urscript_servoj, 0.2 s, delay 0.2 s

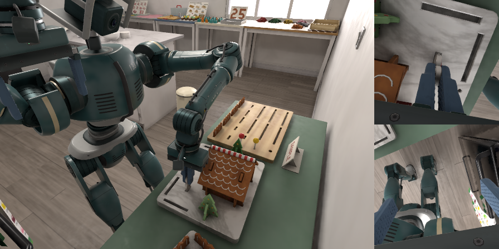R joints 157 55 -106 112 -39 112 -118, 270 -239 393, 0 0 -100, 0 -100 0, 110. L joints 103 13 -109 99 100 -72 3, 407 -5 68, 1 -1 -100, -98 -18 0, 6. Torso joints 364. Base. Camera 700 -355 573, -54 64 -55, 77 64 -1
servoj([2.7459, 0.9666, -1.8571, 1.9589, -0.6818, 1.9542, -2.0646]) # right
rq_move(0) # right
servoj([1.8002, 0.2271, -1.9004, 1.7362, 1.7503, -1.2511, 0.0533]) # left
rq_move(241) # left
set_torso([0.364])
set_base([0.000, 0.000, 0.0000])

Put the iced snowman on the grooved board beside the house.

servoj([1.7924, 0.2237, -1.9047, 1.7357, 1.7418, -1.2448, 0.0579]) # left
rq_move(255) # left
